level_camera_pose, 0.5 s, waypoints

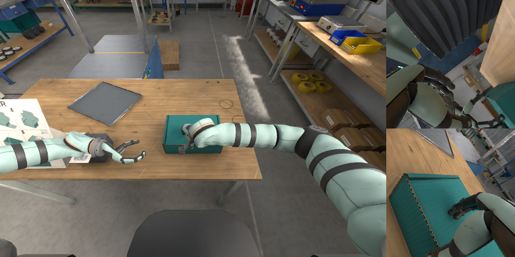R -21 513 331, -1 100 4, -42 -4 91, 65, tips 12 1 105, 18 77 105, 4 79 105. L -199 468 264, 81 21 54, -55 0 83, 48, tips 13 -9 104, 18 -70 105, 4 -70 105. Base. Head 0 48. Camera 1406, 0 80 61, 100 0 0
R495628333499600504458496591065t500500500i500500500m500500500 L450617316581521554445500583048t500500500i500500500m500500500 B500500500 E500500

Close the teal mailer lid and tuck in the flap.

R495625333498600504458496591042t500513500i500488500m500487501 L450617316581521555444500583038t500495500i500505500m500505500 E499500
